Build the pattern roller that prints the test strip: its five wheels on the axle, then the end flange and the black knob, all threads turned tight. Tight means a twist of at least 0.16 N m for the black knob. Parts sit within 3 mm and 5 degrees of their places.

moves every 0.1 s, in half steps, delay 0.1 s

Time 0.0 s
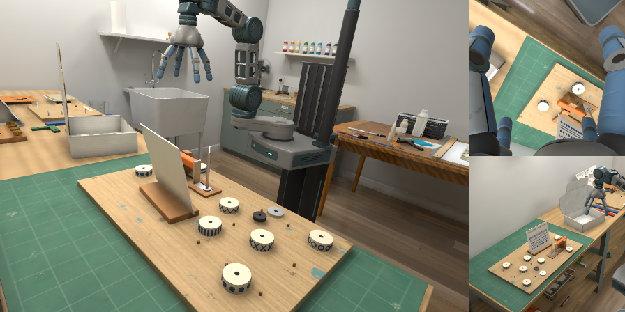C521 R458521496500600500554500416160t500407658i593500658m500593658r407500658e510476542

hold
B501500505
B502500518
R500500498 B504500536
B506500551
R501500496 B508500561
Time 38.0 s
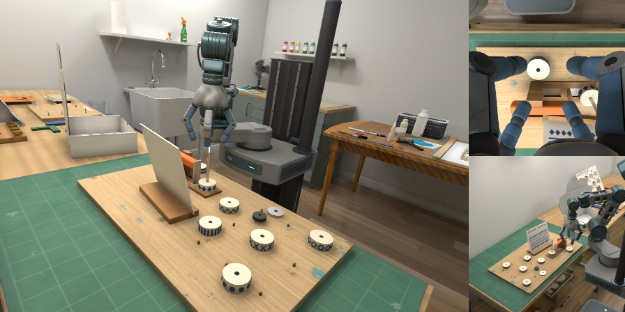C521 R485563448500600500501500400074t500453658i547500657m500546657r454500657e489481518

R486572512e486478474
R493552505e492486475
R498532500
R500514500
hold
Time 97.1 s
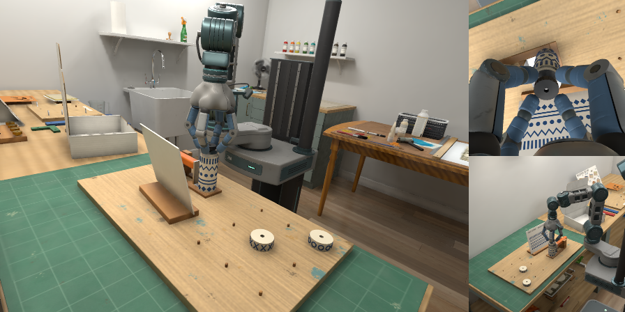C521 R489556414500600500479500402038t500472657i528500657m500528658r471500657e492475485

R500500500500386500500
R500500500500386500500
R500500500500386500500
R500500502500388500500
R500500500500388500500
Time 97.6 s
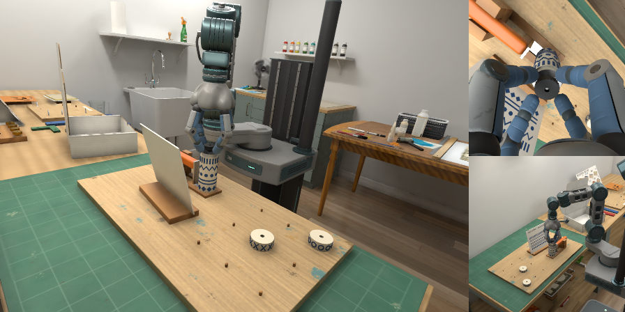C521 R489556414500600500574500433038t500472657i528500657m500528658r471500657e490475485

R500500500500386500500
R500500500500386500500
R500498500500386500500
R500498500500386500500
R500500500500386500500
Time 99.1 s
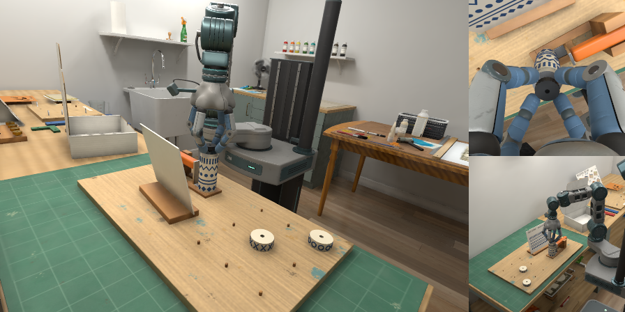C521 R489556414500600500548500588032t500474657i526500658m500525658r474500657e488475485

R500500500500578500500t500504500i495500500m500499499r505500500
R500500500500600500500t500502500i499500500r505500500
R500500500500612500500t500502499i495500498m500494498r505500498
R500500500500614500500t500505497i490500495m500487495r509500495
R500500500502614500500t500508496i485500493m500483493r514500493e498500498
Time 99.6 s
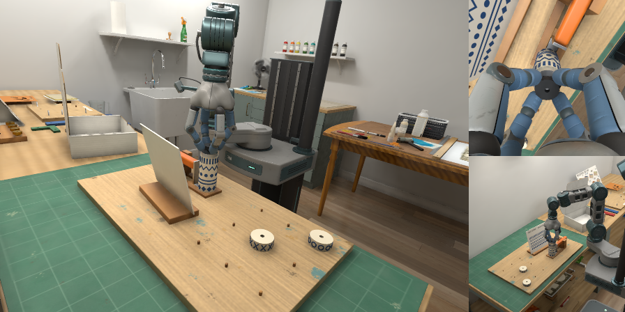C521 R489556414500600499594500533027t500477658i523500658m500523658r478500658e489475485

R500500500502614500500i485500493m500485493r513500493
R498500500500614500500
R500500500500614500500
R500500500500614500500
R500500500500614500500
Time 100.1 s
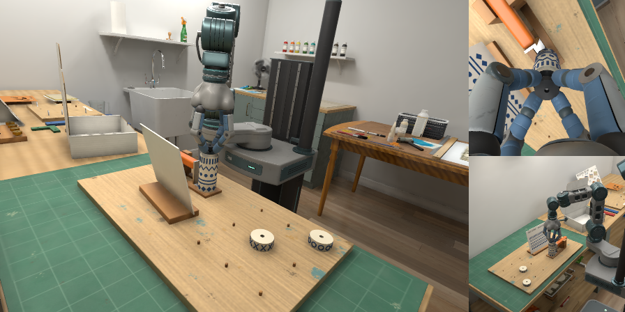C521 R489556414500600500577500436025t500478657i522500658m500521657r478500657e490475485

R500498500500614500500
R500500500500614500500
R500500500500614500500
R500498500500614500500
R500500500500614500500
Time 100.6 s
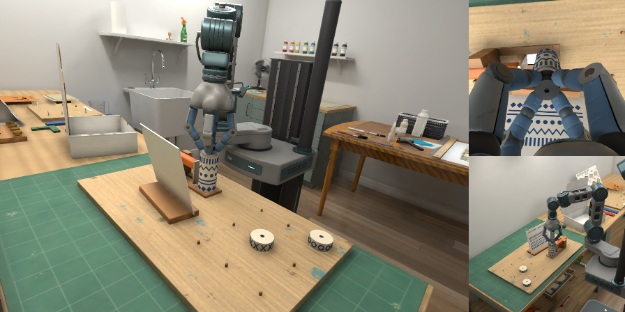C521 R489556414500600500484500401025t500478657i522500657m500521657r478500657e492475485

R500500500500614500500
R500498500500614500500e506500499
R500500500500614500500
R500500500500614500500
R500498502500614500500
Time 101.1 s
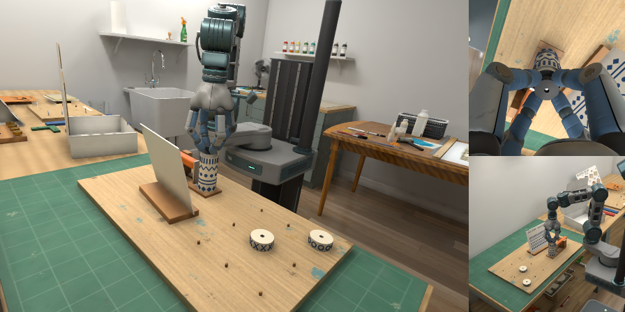C521 R489557414500600500407500463025t500478657i522500657m500521657r478500657e494475485

R500498500500614500500
R500500500500614500500
R500500500500614500500
R500498500500612500500
R500500500500612500500e516502498
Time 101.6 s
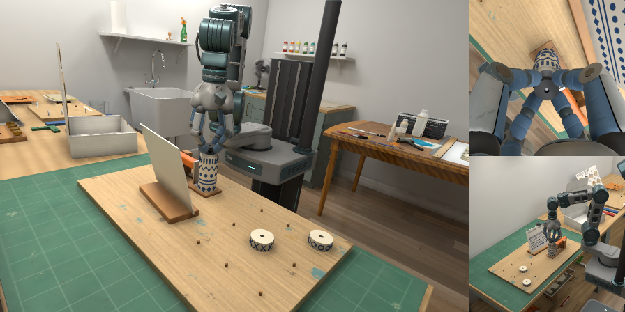C521 R489557414500600500421500561025t500478657i522500657m500521657r478500657e499476484

R500500500500610500500
R500498500500594500500
R500500500500570500500i486500493m501487494
R500500500500538500500
hold
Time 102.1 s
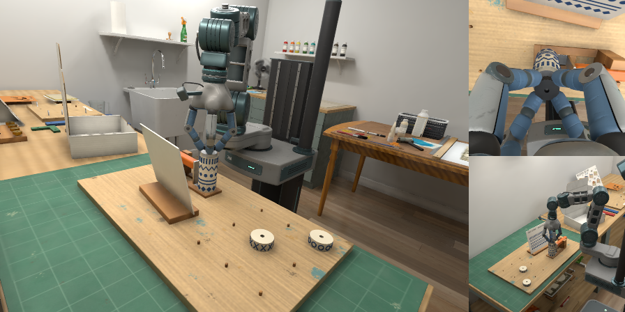C521 R489557414500600500496500600025t500478657i522500657m500521657r478500657e504476484

hold
hold
R500498500500494500500t500504498i493500497m500493497r506500497
R500498500500484500500t500499500i499500500m500500499r499500500
R500500500500468500500t500498500i502500500m500502500r498500500
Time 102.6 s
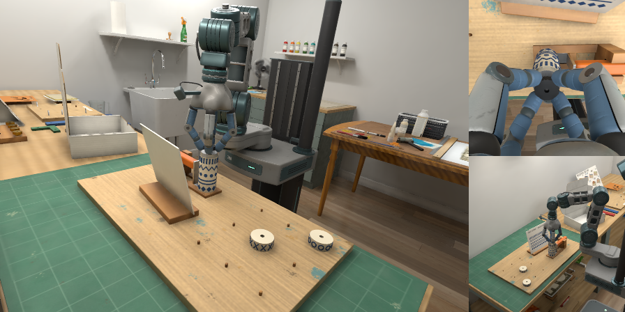C521 R489557414500600500500500600025t500478657i522500657m500521657r478500657e504476483

R500500500500450500500t500496500i504500500m500504500r496500500
R500500500500422500500t500496500i504500500m500504500r496500500
R500500500500400500500t500497500
R500500500500390500500i503500500m500503500
R500500500500386500500r498500500e472498504
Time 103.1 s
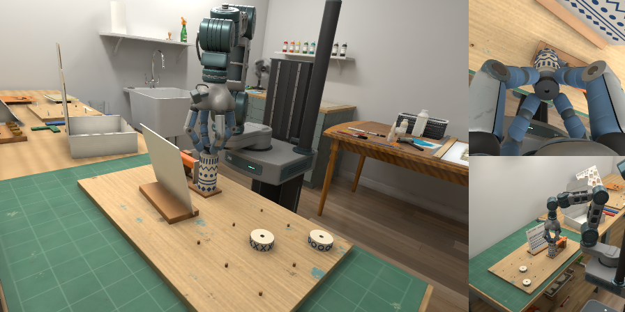C521 R489557414500600500447500585034t500473657i526500658m500526657r473500657e501476484

R500500500500386500500
R498498502500386498500t500499501m500501500
R500498500500386498500
R500500500500386500500
R500500500500388500500
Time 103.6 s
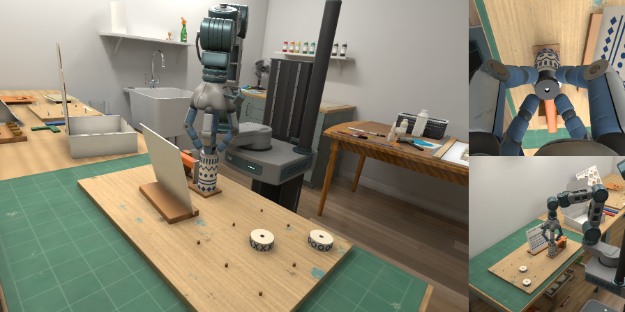C521 R489556414500600500400500498037t500472658i528500658m500528658r472500657e495476485

R500500500500388500500
R500500500500386500500
R500500500500386500500
R500500500500386500500
R500500500500386500500
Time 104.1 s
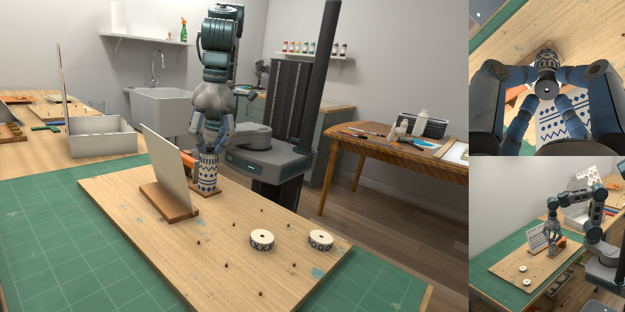C521 R489556414500600500451500413038t500471658i528500658m500528658r472500657e492475485

R500500500502386500500
R500500500502386500500
R500500500500388500500
R500500502500388500500
R500500502500386500500
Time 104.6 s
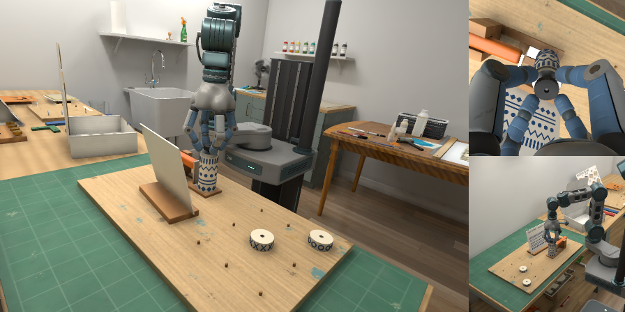C521 R489556414500600500549500413038t500471658i528500658m500528658r472500657e490475485

R500500500500386500500
R500500498500386500500
R500500500500386500500
R500500500500386500500
R500500500500386500500
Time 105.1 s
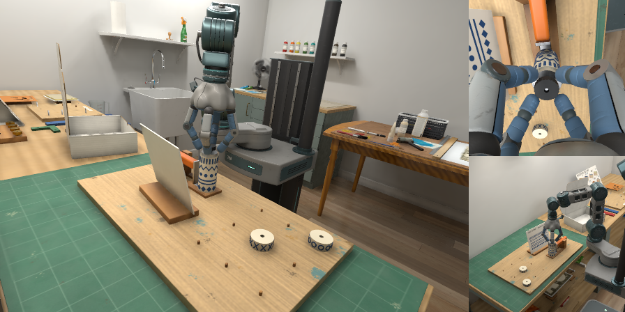C521 R489557414500600500600500498038t500471658i528500658m500528658r472500657e489475485

R500500500500386500500
R500500500500390500500
R498498500500408500500
R498500500500432500500
R500500500500462500500
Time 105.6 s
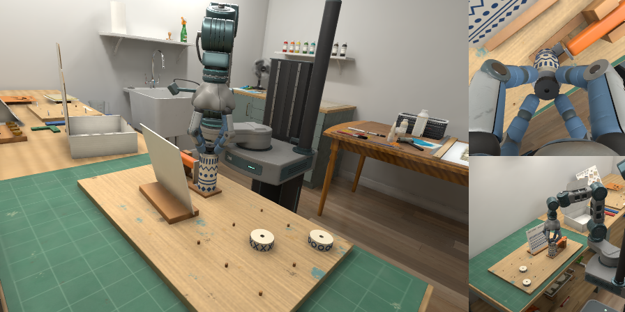C521 R489556414500600500558500582038t500471658i528500658m500528658r472500657e488476485

hold
hold
hold
R500500500500508500500t500506500i495500500m500495500r505500500
R500500500500516500500
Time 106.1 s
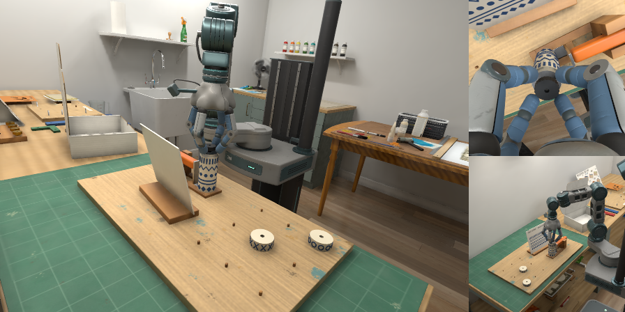C521 R489556414500600500543500590038t500471658i528500658m500528658r472500657e488476485

R500500500500532500500t500506500i495500500m500495500
R500500500500550500500t500506500i494500500m500495500r505500500
R500500502500576500500t500501499i494500500m500495500r505500500
R500500502500600500500i499500500m500499500r505500500
R500500500500612500500t500505497i495500497m500494497r505500497
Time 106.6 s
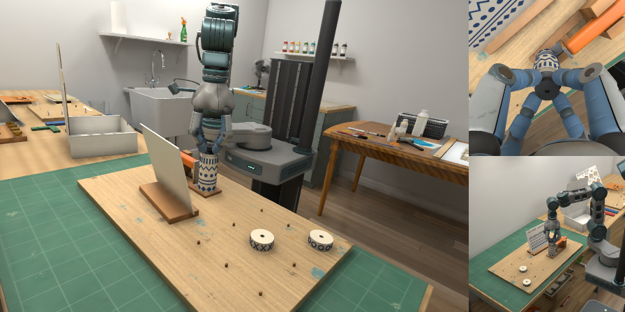C521 R489556414500600500574500568027t500478659i523500658m500523658r477500658e488475485

R500500500500614500500t500509497i490500495m500490495r510500495
R500500500500614500500t500512496i485500493m500485493r514500493e498500500
R500500500500614500500i485500493
R500500500500614500500
R500500500500614500500i486500493
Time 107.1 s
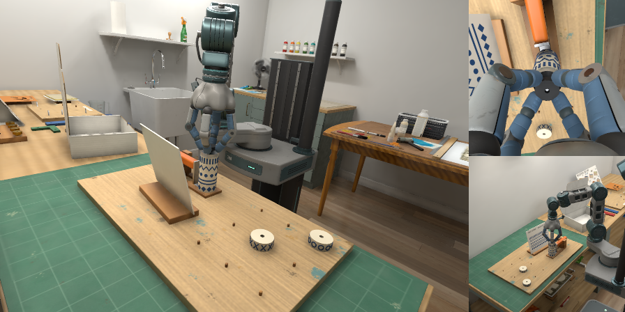C521 R489557415500600500596500472024t500479658i522500658m500522658r478500657e489475485

R500500500500614500500
R500500500500614500500
R500500500500614500500
R500500500500614500500
R500500500500614500500
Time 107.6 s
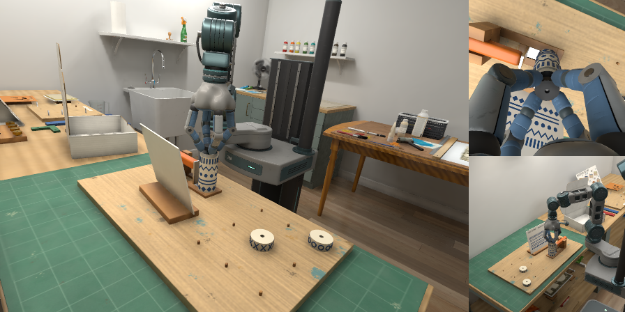C521 R489557414500600500525500403024t500479658i522500657m500522658r478500657e491475485

R500500500500614500500
R500500500500614500500
R498500500500614500500
R498500500500614500500e504500501
R498500502500614500500
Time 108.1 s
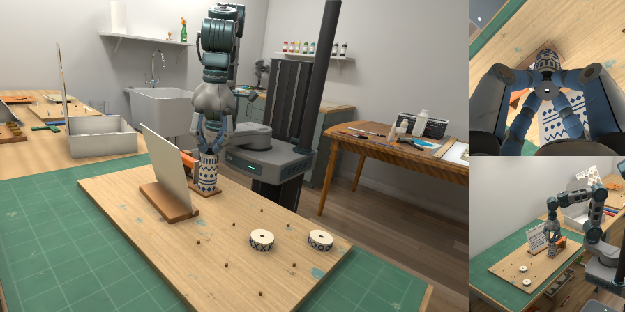C521 R489557414500600500430500429024t500479658i522500657m500522658r478500657e494475484

R498500502500614500500
R500500500500614500500
R500500500500614500500
R500500500500614502500
R500500500500614502500
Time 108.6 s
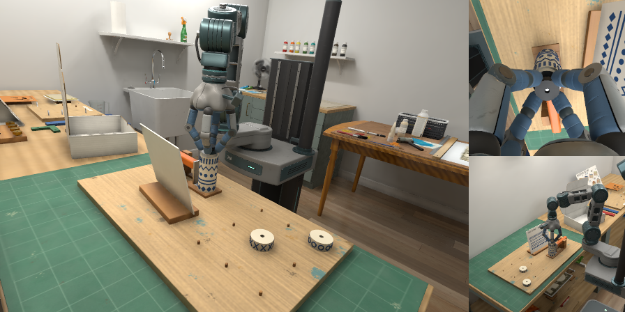C521 R489557414501600500403501524024t500479658i522500657m500522658r478500657e496476484

R500500502500614500500
R500500502498614500500e514502502
R500500502500610502500
R498500500500592502500
R500500500500568500500
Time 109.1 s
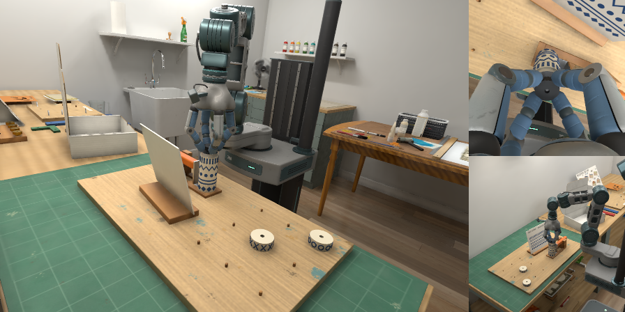C521 R489557414500600500470500595024t500479658i522500657m500522658r478500657e501476484

R500500500500538500500
hold
Rt500507497i491500496m500490495r509500495
hold
hold
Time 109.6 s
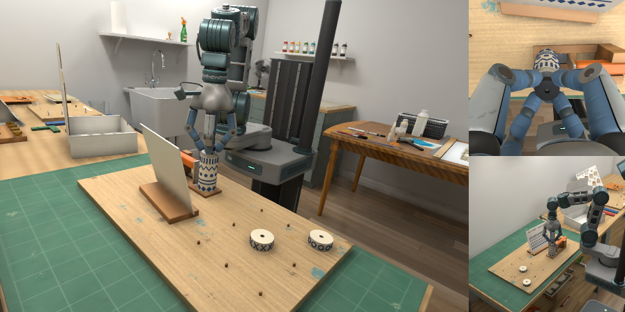C521 R489557414500600500502500600025t500479658i522500657m500522658r478500657e504476484

R500500502500494500500t500503499i495500498m500495498r505500498
R500500502500484500500t500501500i499500500m500499500r500500501
R500500500500468500500t500498500i502500500m500502500r498500500
R500500500500450500500t500496500i504500500m500504500r496500500
R500500500500420500500t500493499i507500499m500506499r494500499
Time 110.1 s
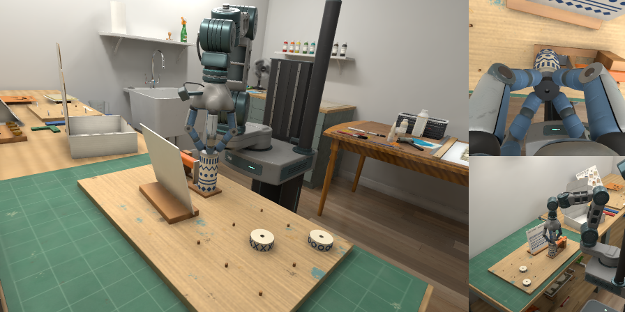C521 R489557414500600500485500599028t500477658i523500658m500524658r476500658e503476484

R498500500500392500500t500493499i507500499m500506500r495500500
R498500500500380500500t500496500i503500500m500503500r497500500
R500500500500378500500t500499500
R500498500500378500500t500501500m500499500
R500500500502378500500e474498500
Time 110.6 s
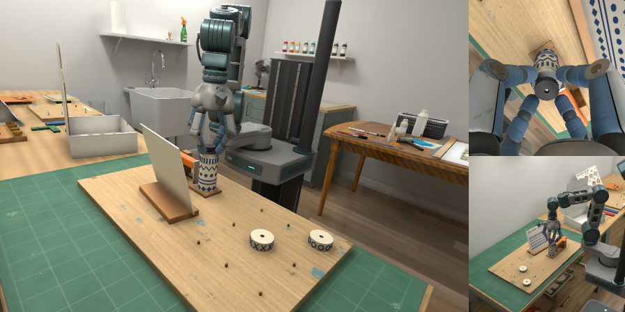C521 R489557414500600500409500542040t500471658i529500658m500529657r471500657e498476484

R500500500502378500500
R500500500500378498500
R500500500500378498500
R500500500500378500500
R500500500500378500500
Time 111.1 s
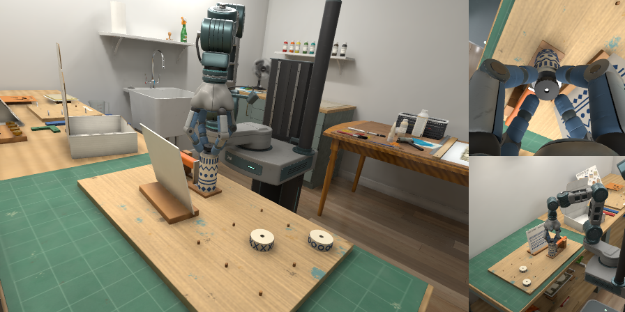C521 R489557415500600500422500437038t500471657i529500658m500529657r471500657e493475485

R500500500500378500500
R500500500500378500500
R500500500500378500500
R500500500500378500500
R500500500500378500500
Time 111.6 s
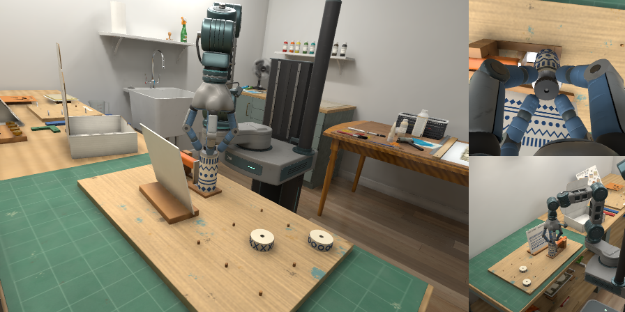C521 R489557414500600500521500402038t500471657i529500658m500529657r471500657e491475485

R500500500500378500500
R500500500500378500500
R500498500500378500500
R500498500500378500500
R498500500500378500500
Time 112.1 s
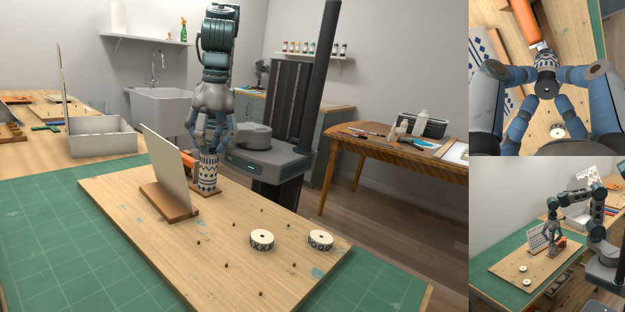C521 R489557414500600500597500476038t500471657i529500658m500529657r471500657e489475485

R500500500500378500500
R500500502500378500500
R500500502500382500500
R500500500498402500500
R500500498498430500500
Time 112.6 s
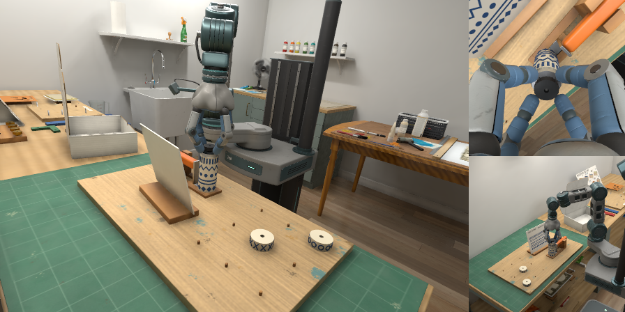C521 R489557415500600500567500574038t500471657i529500658m500529657r471500657e488476485

R500500500500462500500
hold
R500500500500498500500
hold
hold
R500500500500508500500t500505500i495500500m500495500r504500500
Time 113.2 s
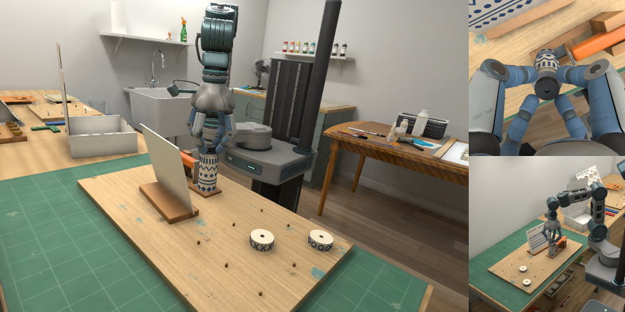C521 R489557414500600500547500588038t500471657i529500658m500529657r471500657e488476485

R500500500500516500500
R500500500500532500500t500505500i495500500m500495500r504500500
R500500500500550500500t500505500i494500500m500495500r504500500
R500500500500578500500t500505500i495500500m500495500r504500500
R500500500500602500500t500501500i499500500m500499500r504500500
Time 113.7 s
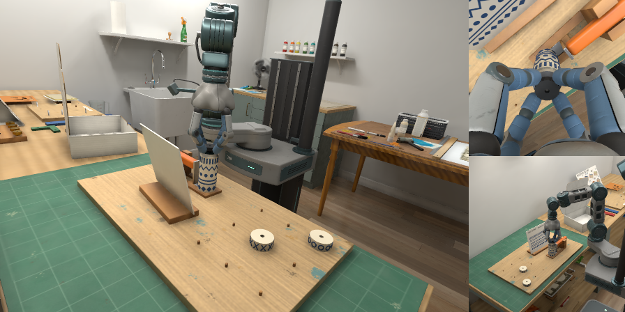C521 R489557414500600500571500571027t500477658i523500658m500524658r476500657e488476485

R500500500500614500500t500501499i497500499m500498499r501500500
R500500500500618500500t500505497i492500496m500492496r505500497
R500500500500618500500t500509496i486500494m500487494r510500495
R500500500500618500500t500510496i484500493m500484493r514500494e498500498
R500500500500616500500r513500494
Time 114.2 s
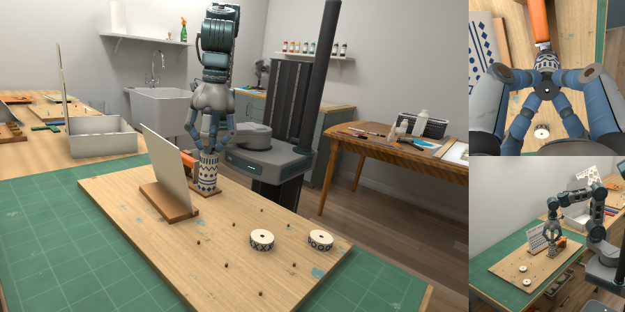C521 R489557414500600500597500475025t500478657i522500658m500523657r478500657e489475485

R500500500500616500500
R500500500502618500500
R500500500500618500500
R500500500500616500500
R500500500500616500500
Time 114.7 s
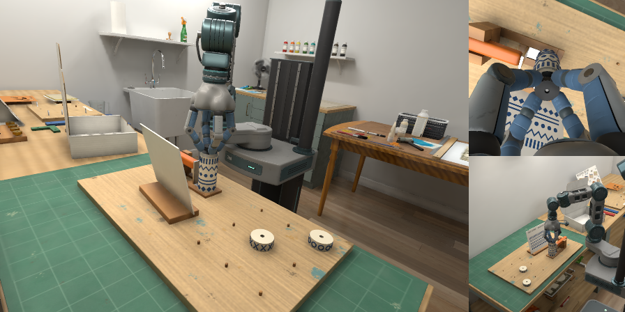C521 R489557414499600500525500403024t500479657i522500658m500522658r478500657e490475485

R500500500500618500500
R500498500500618500500
R500500500500618500500
R500500500500618500500
R500500500500616500500
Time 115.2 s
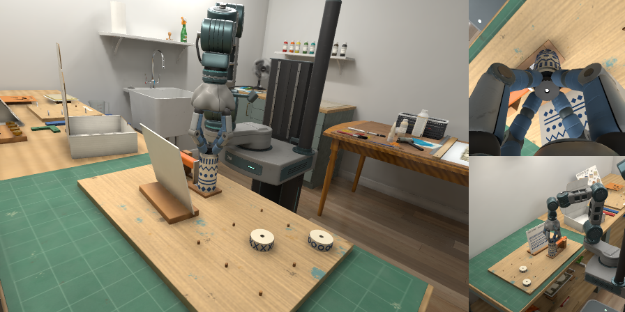C521 R489557414500600500428500431024t500479657i522500658m500522658r478500657e493475484

R500500500500616500500
R500500500500618500500t500508497i487500494m500488494r510500495e508500501
R500500502500618500500i486500494m500486494r512500495
R498500502500618500500t500509496i485500493m500485493r513500494
R498500502500616500500i486500493r516500493
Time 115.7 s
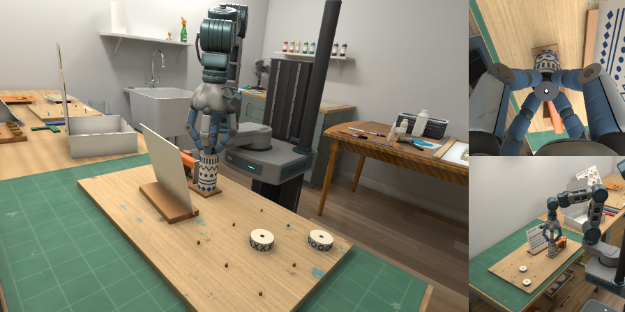C521 R489557414501600500404501528026t500478658i521500658m500523658r476500657e496475484

R500500502500596502500r513500494
R500500502500572502500
R500500502500542500500
R498500502
hold
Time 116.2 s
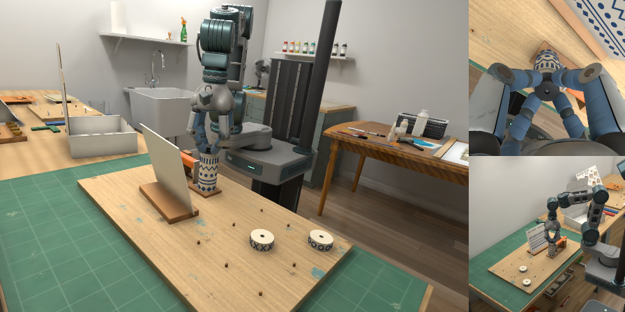C521 R489557414500600500440500580026t500479657i522500657m500524658r476500657e500476484

hold
R500498500t500505498i493500497m500492497r508500497
R500494500t500499500i501500500m500501500r501500500
R500486500500500500500t500498500i502500500m500502500r498500500
R500476500t500496500i505500500m500504500r497500500
R500456502t500489500i511500500m500509499r490500499
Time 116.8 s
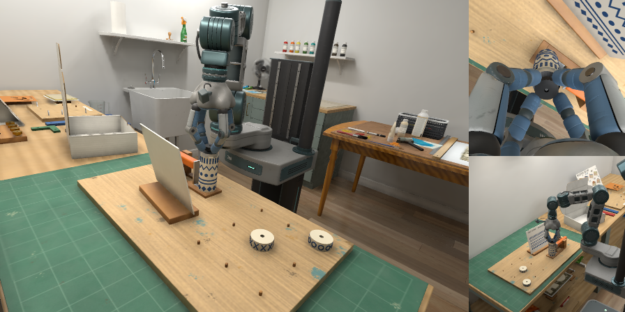C521 R489555414500600500440500580030t500477658i523500658m500526658r474500658e500476484

R503438504t500478500i522500500m500520500r478500500
R508422517t500477500i524500500m500522500r479500500
R513416535e498506533
R516428544m500508499e499510540
R516446546i503500500m500503499
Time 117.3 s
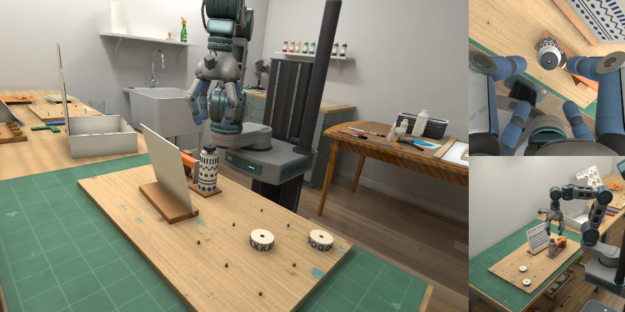C521 R491537419500600499440501580077t500452658i548500658m500548658r452500658e500477490

R515466536
R509482523
R504492512
hold
hold
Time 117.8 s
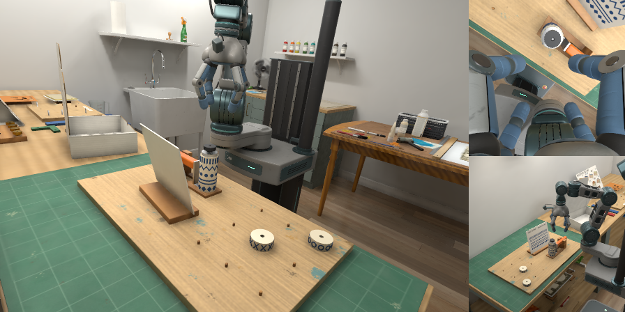C521 R494530426500600499440501580080t500451658i550500658m500550657r451500658e501479497

hold
hold
hold
hold
hold
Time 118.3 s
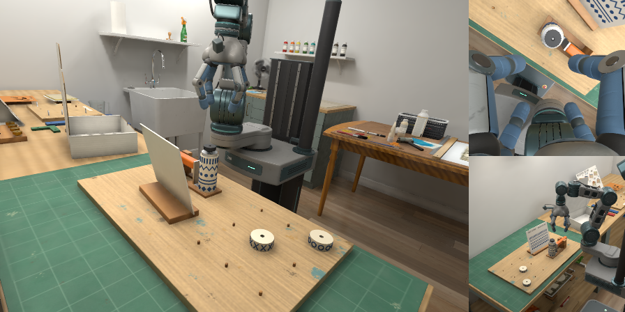C521 R494530426500600500440500580080t500451658i550500658m500550657r451500658e500479497

hold
hold
